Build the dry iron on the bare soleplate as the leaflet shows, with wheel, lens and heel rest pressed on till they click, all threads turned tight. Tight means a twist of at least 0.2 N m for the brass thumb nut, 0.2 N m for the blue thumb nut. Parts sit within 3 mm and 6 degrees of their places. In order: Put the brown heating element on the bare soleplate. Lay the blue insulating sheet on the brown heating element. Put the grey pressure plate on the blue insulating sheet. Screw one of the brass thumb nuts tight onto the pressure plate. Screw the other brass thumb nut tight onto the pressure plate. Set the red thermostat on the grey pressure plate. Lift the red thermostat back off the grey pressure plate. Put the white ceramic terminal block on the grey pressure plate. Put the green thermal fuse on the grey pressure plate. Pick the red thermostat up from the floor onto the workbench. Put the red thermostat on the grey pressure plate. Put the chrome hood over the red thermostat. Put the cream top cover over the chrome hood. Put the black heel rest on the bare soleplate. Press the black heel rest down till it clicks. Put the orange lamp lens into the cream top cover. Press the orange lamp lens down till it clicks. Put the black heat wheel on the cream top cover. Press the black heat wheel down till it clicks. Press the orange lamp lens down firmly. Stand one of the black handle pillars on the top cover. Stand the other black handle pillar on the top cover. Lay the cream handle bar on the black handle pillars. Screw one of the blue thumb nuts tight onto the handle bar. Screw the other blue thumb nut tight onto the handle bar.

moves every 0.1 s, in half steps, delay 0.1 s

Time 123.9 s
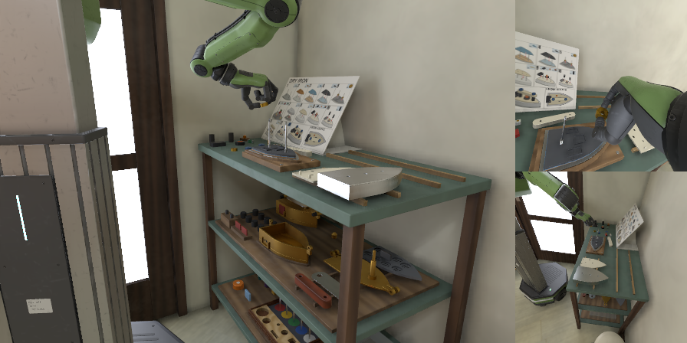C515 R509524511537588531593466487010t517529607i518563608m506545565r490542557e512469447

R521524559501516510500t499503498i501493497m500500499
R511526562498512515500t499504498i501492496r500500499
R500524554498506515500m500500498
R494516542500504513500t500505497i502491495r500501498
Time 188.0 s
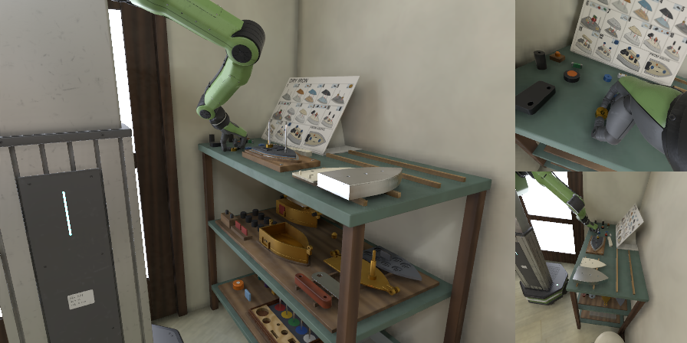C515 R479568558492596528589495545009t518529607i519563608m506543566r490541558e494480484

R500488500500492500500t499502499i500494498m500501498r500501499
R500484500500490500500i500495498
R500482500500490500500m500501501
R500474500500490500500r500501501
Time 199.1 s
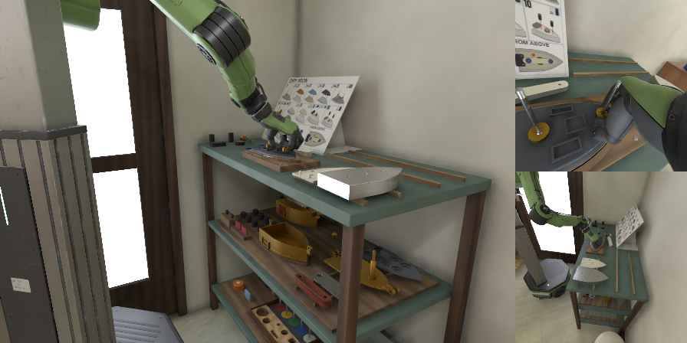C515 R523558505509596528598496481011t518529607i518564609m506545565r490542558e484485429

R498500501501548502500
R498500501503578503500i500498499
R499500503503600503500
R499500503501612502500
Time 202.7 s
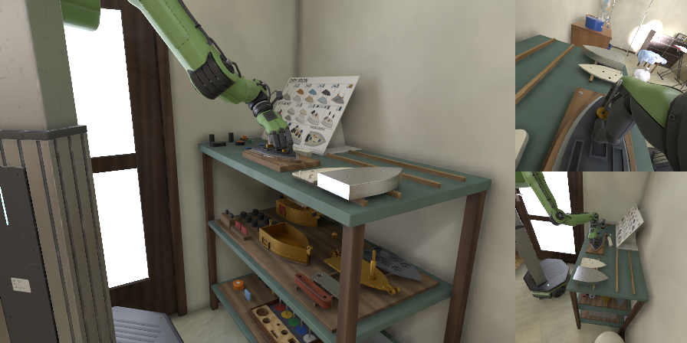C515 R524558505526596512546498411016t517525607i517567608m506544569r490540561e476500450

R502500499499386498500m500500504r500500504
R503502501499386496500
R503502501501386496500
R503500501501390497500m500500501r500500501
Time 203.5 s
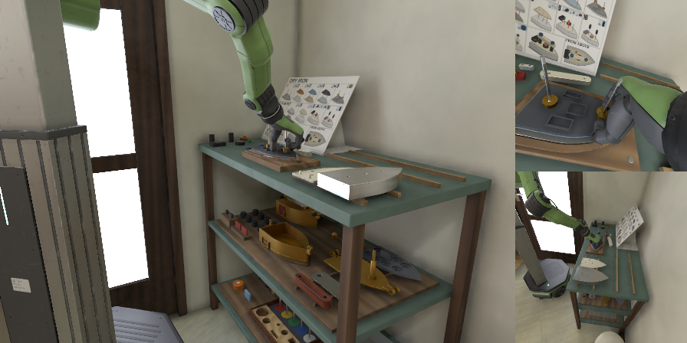C515 R523558506489596527588497547013t517527607i517566608m506544574r490540566e495465426

R502500499501508502500t500500499i500499499
R499498498500552500500t500501498i501497498r500500499
R499498498499582498500t500504497i501494497m500500497r500500497
R497500499501600497500t500506497i501493497
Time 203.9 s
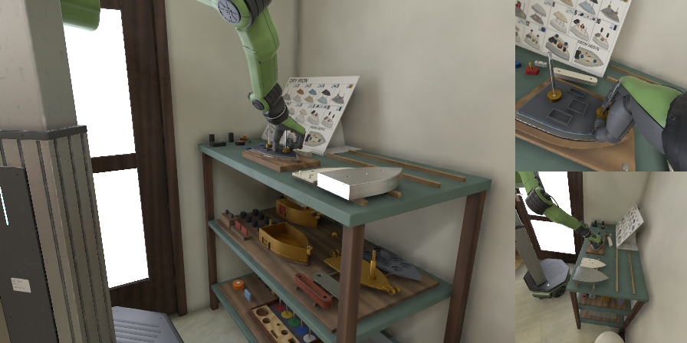C515 R523558506493596528594497533010t517528606i518564607m506544574r490540565e492471425

R498500501500608500500m500500497r500500497
R498500501501612504500t501507497i502492497m500500497r500500497
R498500501502614506500m500500497
R499500503501614504500t501507497i501492497m500500497r500500497
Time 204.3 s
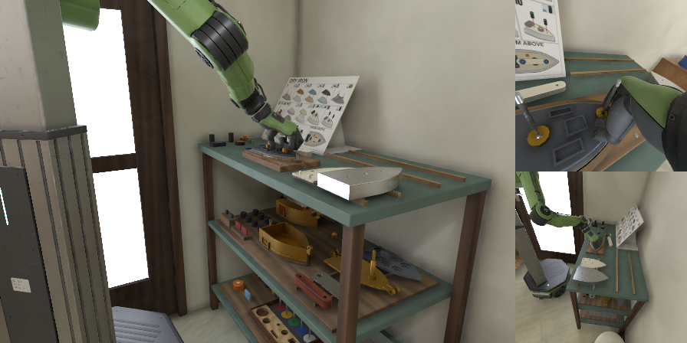C515 R523558505515595526590498456009t517529606i518563607m507544569r490540561e479493437

R501500502498612501500m500500497r500501497
R501500502495606497500t500505498i500495498m500500499r500500499
R499500503492586496500t500501499i501499499m500500501r500500501
R501500502493560498500t500499500i501501500m500500502r500499502
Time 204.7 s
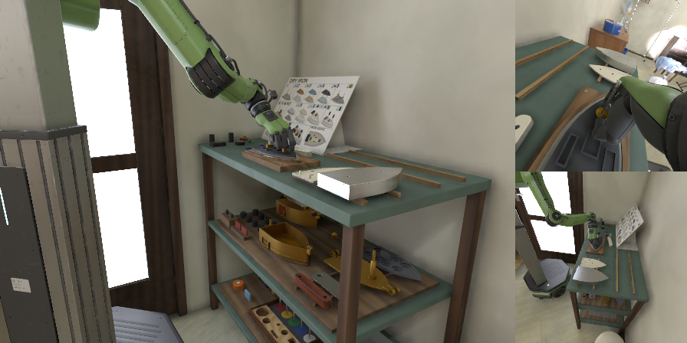C515 R523558505529596506531497405009t517529606i518564608m507544567r490541559e474501462

R500500500496530499500t500497500i501502500
Rt500495501i500503500r500500501
Rt500496500
Rt500498500i499503500m500500501r500500501
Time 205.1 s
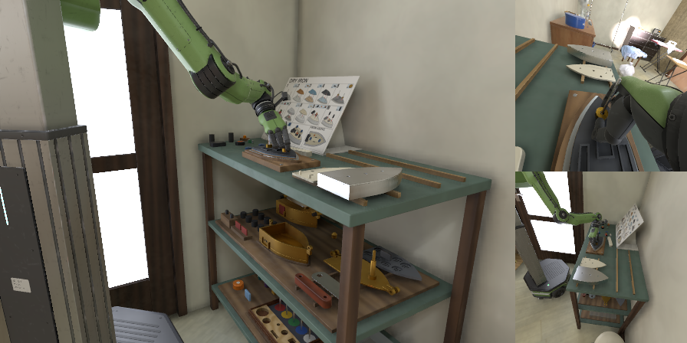C515 R523558505530595498512494401014t517526607i518566608m507544568r490540561e474501467

Rm500500503r500500503
Rt500501500m500500504r500500504
R502498499500500500500m500500504
Rr500500502
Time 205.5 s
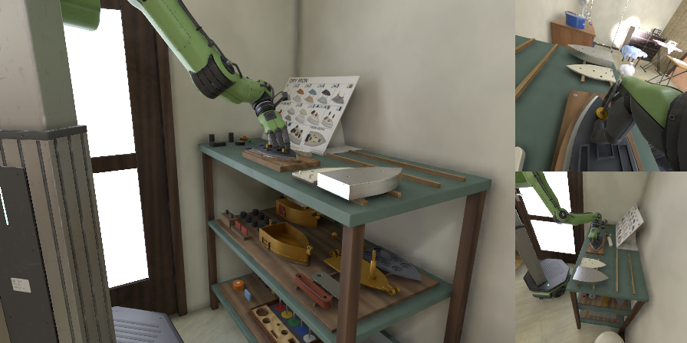C515 R523558505530595498513494401016t517525607i518569608m507544572r490540564e474501467

Rm500500502
Rr500500501
hold
R500500500
R500500500503484501500
R502500499507460502500
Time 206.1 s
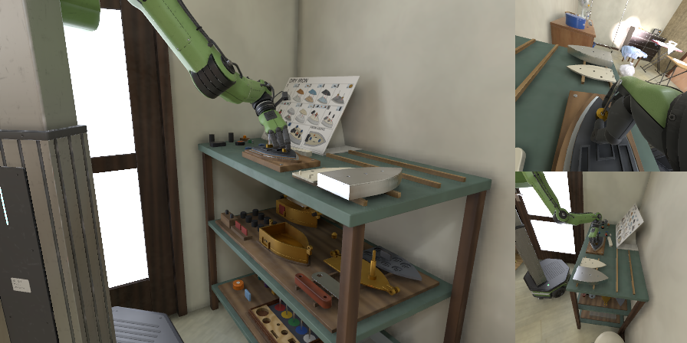C515 R524558505530595498514494401016t517525607i518569608m507544574r490540566e474501465

R503500497507430502500
R503500495507404502500
R501500497503392501500
R500500500499388498500
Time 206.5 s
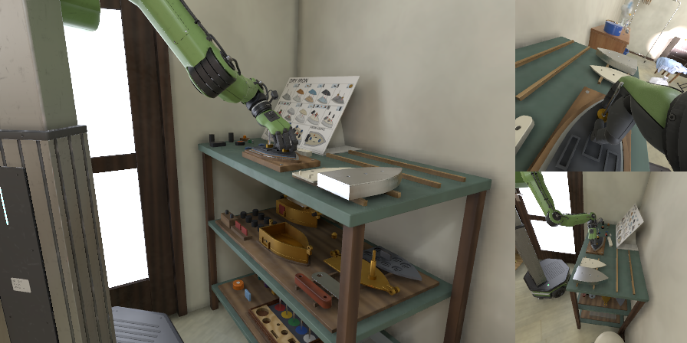C515 R524558505523596518565499424016t517525607i518569608m507544574r490540566e477497443

R503502501499386496500
R503502501499386496500
R502500499499390498500
R501500502501394502500
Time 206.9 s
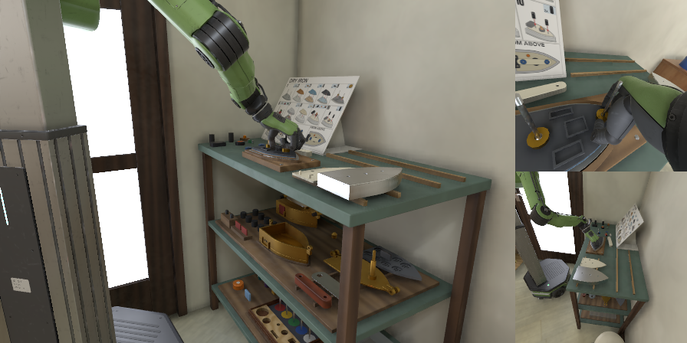C515 R524558506505596529600496497016t517525607i518569608m507544574r490540566e489477426

R501500502501406502500i500495500
R503500501500426500500
Rt500501500i500499500
R502500499501512502500t500505499i500498499m500500499
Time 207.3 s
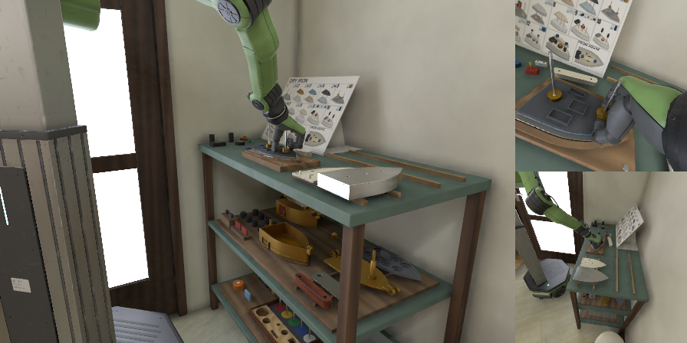C515 R523558506487596526583496555014t517525607i518565608m507544574r490540566e496465426

R500498500501556502500t501508498i501496498m500500497r500500497
R498498501502586499500t501510497i501493497
R498498501501602497500m500500497r500500497
R498500501500610500500t502509497i501495498m500500497r500500497
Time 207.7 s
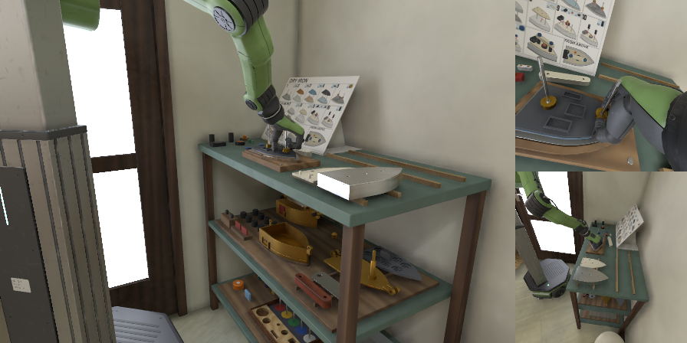C515 R523558505499595530599496514010t517528607i518563607m507544571r490540563e488477426

R499500503499612504500m500500497
R499500503502614506500m500500497r500500497
R501500504501616504500m500500497r500501497
R501500504498616501500m500500497
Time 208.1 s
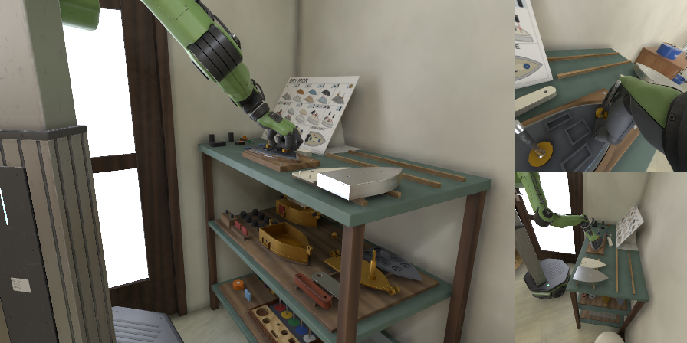C515 R523558505520595523578499437009t516529607i518563607m507544568r490540560e477497444

R501500504496606499500t501505498i500497499m500500499r500500499
R501500504493584498500t501501500i500499500m500500501r500499501
R501500502493548498500t500498500i500501500m500500502r500499502
R502500499500498500500t500496500i500502499
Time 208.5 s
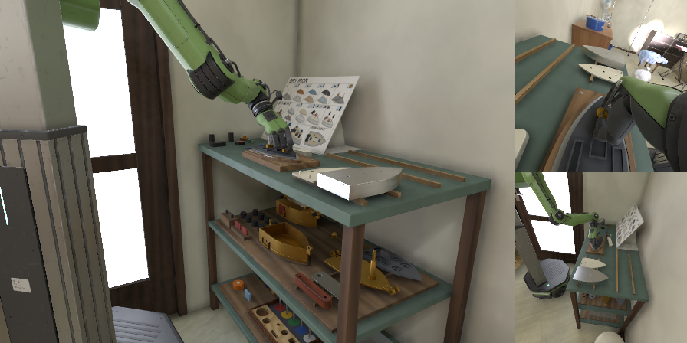C515 R524558505530596502521496402009t516529607i518564608m507544567r490540559e474501464

R503500497507454502500t500495500i500503499
R503500495507416502500t500497500
R501500497503396501500i500502501m500500502r500500502
R500500500500388500500t501500500m500500504r500500504
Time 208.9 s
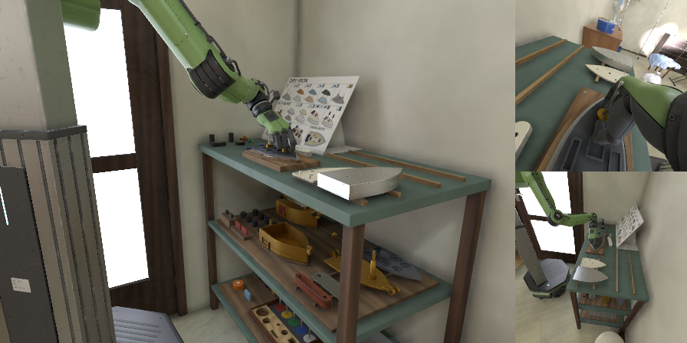C515 R524558505526596513550498413016t516525607i518567607m507544568r490540560e476500452

R503500501499386496500t501501500
R503502501498386494500
R503500501499388496500i499501500m500500502r500500501
R501500502500392500500
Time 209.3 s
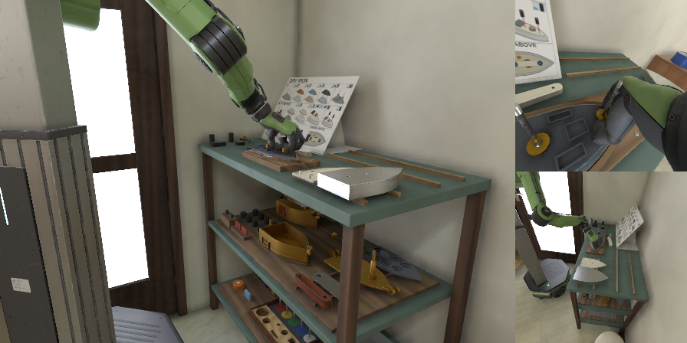C515 R524558506507596528599496489016t517525607i518567608m507544572r490540564e487479427

R501500502501400502500t500501499i500495500m500500503r500500502
R503500501501418502500t500503499i500498500m500500501
R504500501502446499500t501506498i501496498m500500498r500501499
R503500501500494500500t500505500i500498500m499500500r500500501
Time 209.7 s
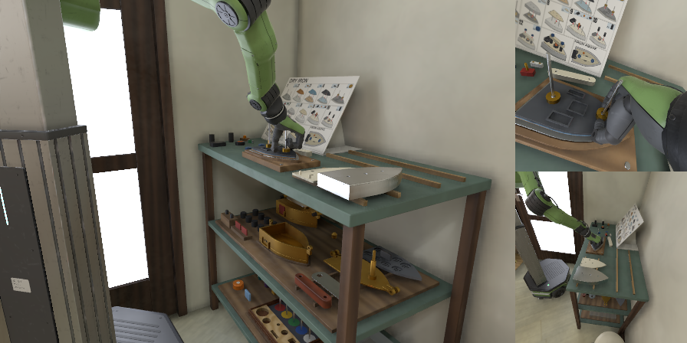C515 R523558506488596526585496553013t517526606i517565608m507544574r490540566e496465426

R500498500501540502500t500501500
R500498500502576499500t500503499i501496499m500500499r500500499
R500500500501596497500t501506497i501494497m500500497r500500497
R498500501500606500500t501507497i501494497
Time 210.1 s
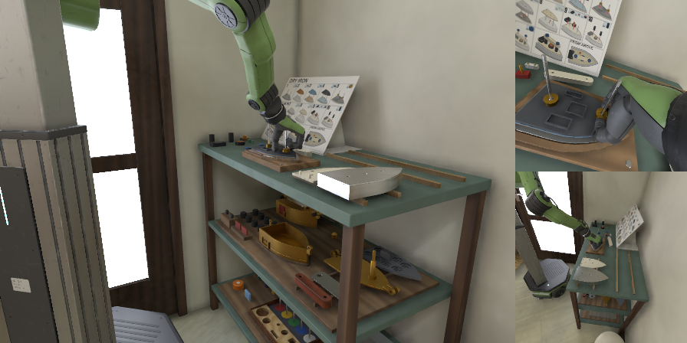C515 R523558506494596529595496530011t517527607i518563608m506543573r490540566e493470425

R498500501501612502500t501509497i501493498m500500497r500500497
R499500503502616506500m500500497r500500497
R499500503502616506500m500500497
R501500502501616502500i501493497m500500497r500500497
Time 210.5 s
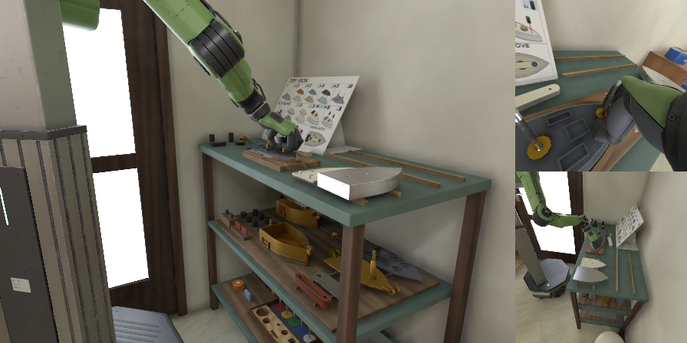C515 R524558505518595524583498444009t516529607i518562608m506544568r490540561e478496441

R499500504497612499500t502506497i501495498
R499500504493594498500t501502499i500498499m500500501r500501500
R501500504491568499500t500499500i500501500r500500502
R503500501497518499500t500497500i500501499
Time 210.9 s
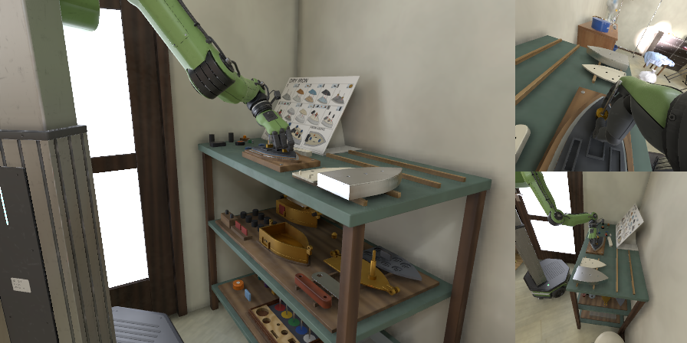C515 R523558505529596503524496403009t516529607i518563608m506543567r490541559e474501464

R501500497504470501500t500495501i500503500
R501500496507428502500t500496500i500503500
R501500497505402503500t500498500i500503500m500500501
R501500497500390500500t501500499m500500503r500500503
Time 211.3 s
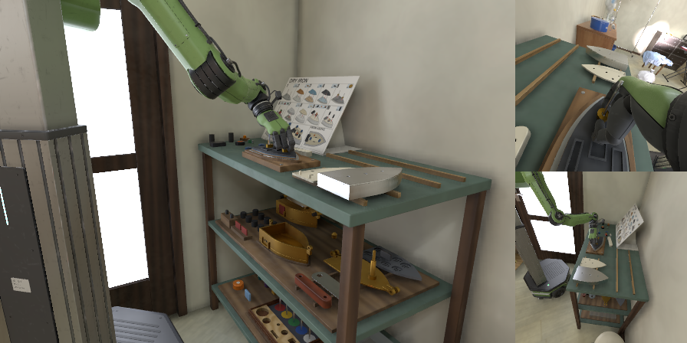C515 R524558505526596514552499414016t516524607i518567608m506544568r490540561e476499448

R502500499499388496500m500500504r500500504
R503502501499388496500r500500503
R501502502499388496500i499501500
R501500502499390498500
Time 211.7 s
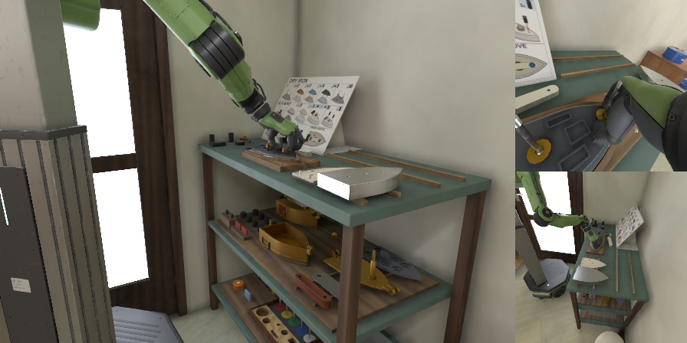C515 R524558506509596528598496480016t517525607i518568608m506543572r490540565e486482428

R503500501501394502500i499499500m500500502r500500502
R503500503501410502500i500495500
R505500503502432499500m500500502r500500501
R504500501502474499500t500502500i500499500
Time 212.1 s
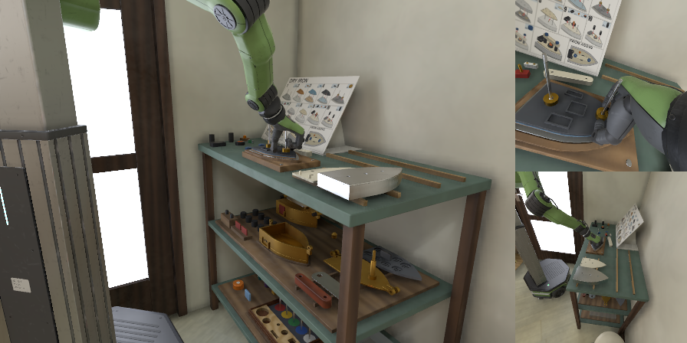C515 R523558506489596527587496550015t517525606i517566608m506543574r490540566e495465426

R499498498501522502500t501506499i501498499m500500499r500500498
R497498499501564502500t501505500i500498500m500501500r499500500
R498498501501590497500t500501500i500499500r500500501
R498500501499604498500t500502499i500497499m500500499r500500499
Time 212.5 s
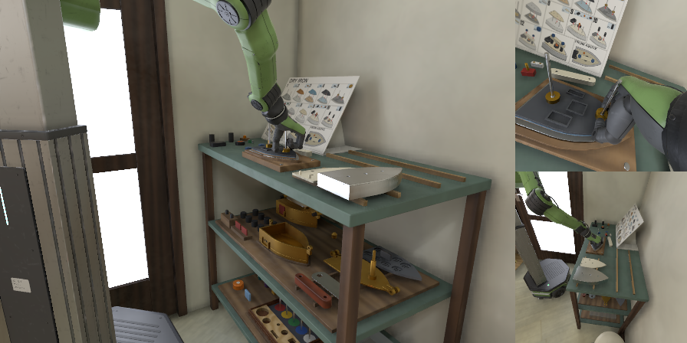C515 R523558506492596529593497537011t517528606i518564607m506543573r490540565e494468425

R498500501501610502500t501506497i501494497m500500497r500500497
R499500503501614504500t501507497r500500497
R499500503502614506500t501508497i501492497m500500497r500500497
R501500502501614504500m500500497r500500497
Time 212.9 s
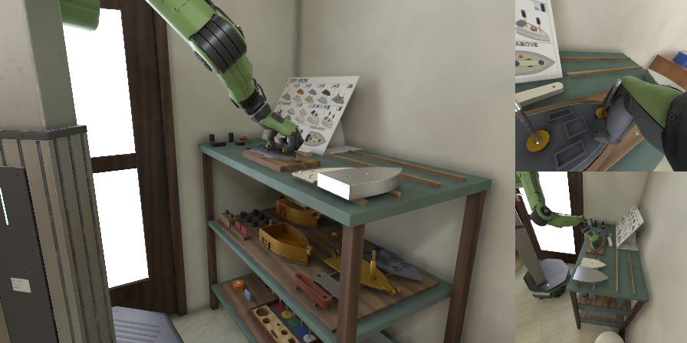C515 R523558505516595525587498451010t516528607i518563607m506544571r490540563e479494439

R501500504498614501500m500500497
R499500504493602498500t501504498i501496499m500500499r500500499
R502500506491580499500t500500499i500500499m500500502r500500502
R501500504493552498500t500498500i500501500
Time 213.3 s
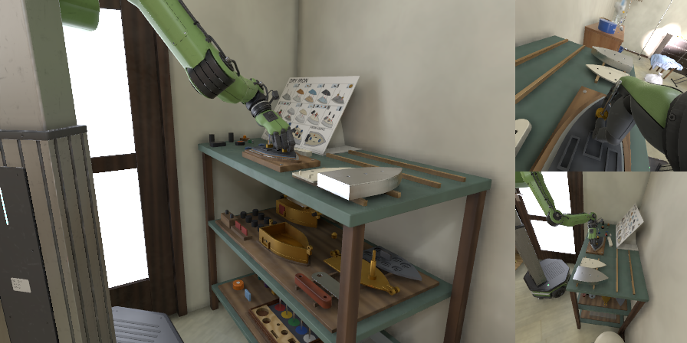C515 R523558505529596505528496404010t516529607i518564608m506544568r490540561e474501463

R501500502497524499500t500496500i500502499
Rt500496500i500502499
Rt500498500
hold
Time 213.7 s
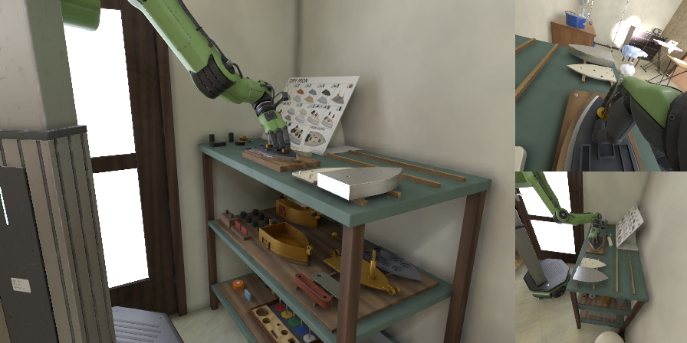C515 R524558505530595498512494401015t516525607i518566607m506544570r490540563e474501467

R502500499502488499500i500502500m500500501r500500501
R501500497504466501500t501501500m500500503r500500502
R503500495507436502500i500501501
R503500495505410503500r500500502
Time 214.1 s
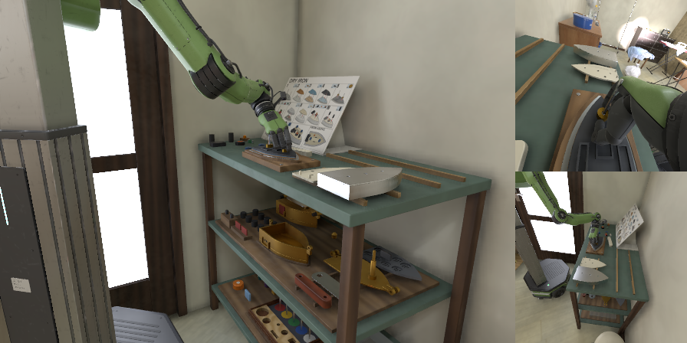C515 R524558505529596503523496403016t516525607i518568607m506544571r490540564e475501463

R501500497503394501500m500500501
R500500500499388498500
R501500502499386496500
R503500501499386496500
